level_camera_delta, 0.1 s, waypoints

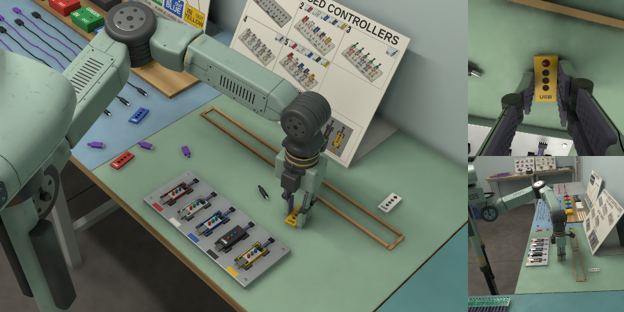R 123 985 868, 0 100 0, 82 0 -57, 23. Base. Camera 1006, 0 69 72, 100 0 0

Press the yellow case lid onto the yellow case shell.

R499479499501501500490 B500500500
